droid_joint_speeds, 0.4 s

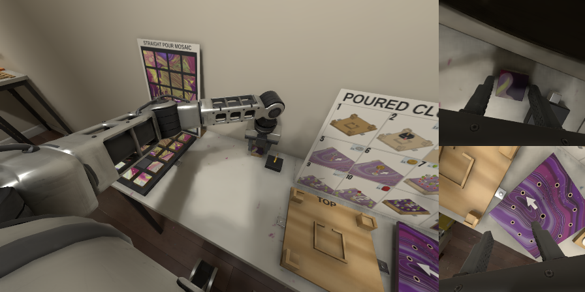R joints 75 87 -68 133 -85 96 3, 297 -324 131, 0 0 -100, 69 -72 0, 58. L joints 74 17 -79 73 65 -87 63, 546 69 27, 17 3 -99, 13 -99 0, 52. Torso joints 376. Base. Head 25 44. Camera 115 35 433, 65 30 -69, 42 -91 0

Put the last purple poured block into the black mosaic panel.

[0.00, 0.00, 0.00, 0.00, 0.00, 0.00, 0.00, 0.47, -0.02, 0.00, -0.01, -0.01, -0.02, 0.02, 0.00, 0.88, 0.000, 0.000, 0.000, 0.000, 0.00, 0.00]
